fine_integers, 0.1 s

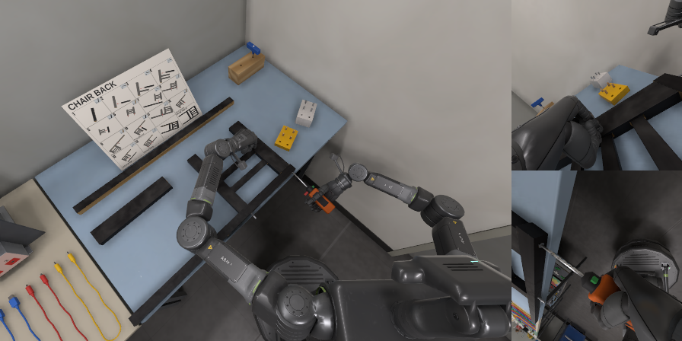R 401 73 6, -59 81 -1, 11 6 -99, 0, tips 16 41 119, 22 56 122, 5 45 120, -13 54 122, -28 63 109. L 639 296 34, 22 -31 -92, -67 64 -38, 0, tips 21 -44 80, 17 -50 125, 6 -43 75, -10 -40 66, -23 -39 60. Base. Camera 106 354 930, 42 -7 -90, -1 -100 7
40078,7298,589,-14870,-5891,4000,0,1623,4082,11931,2221,5646,12193,464,4488,12012,-1257,5378,12182,-2818,6303,10939,63919,29571,3369,-11626,27706,-5845,0,2132,-4373,8034,1683,-4998,12517,597,-4324,7459,-1015,-3991,6610,-2258,-3879,6016,0,0,0

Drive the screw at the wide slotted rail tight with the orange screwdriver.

40530,7695,945,-14617,-6006,4041,0,2070,7181,10200,2032,3894,11612,474,4357,11963,-1257,5364,12176,-2756,5969,10902,63111,29276,281,-11610,28190,-5297,0,2167,-4448,8072,1983,-3271,11798,598,-4324,7450,-1027,-4003,6616,-2257,-3880,6008,1,3,-2
